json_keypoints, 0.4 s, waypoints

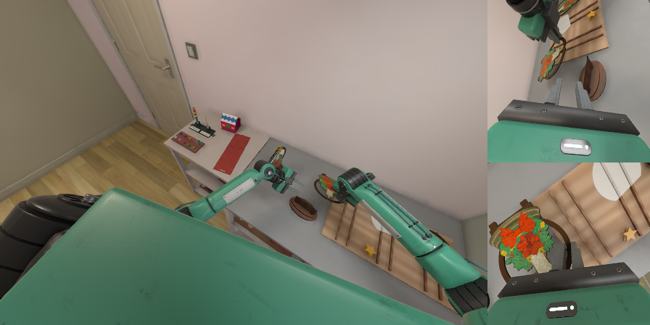R 575 -294 125, 16 -29 -94, -62 -77 14, 11. L 547 -86 160, 20 -80 -57, -74 26 -62, 28. Base. Camera 125 24 829, 56 21 -80, 35 -94 0
{"right": {"points": [556.4, -259.1, 238.5, 585.0, -282.5, 123.3, 565.8, -306.3, 127.6]}, "left": {"points": [523.0, 9.7, 228.3, 528.9, -79.7, 144.9, 564.3, -92.4, 174.9]}, "base": [0.0, 0.0, 0.000]}

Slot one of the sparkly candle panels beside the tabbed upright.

{"right": {"points": [589.2, -188.1, 264.7, 594.0, -210.4, 146.4, 581.8, -225.7, 150.5]}, "left": {"points": [507.7, 17.5, 232.7, 541.2, -77.1, 162.7, 566.1, -85.8, 203.0]}, "base": [0.0, 0.1, 0.000]}
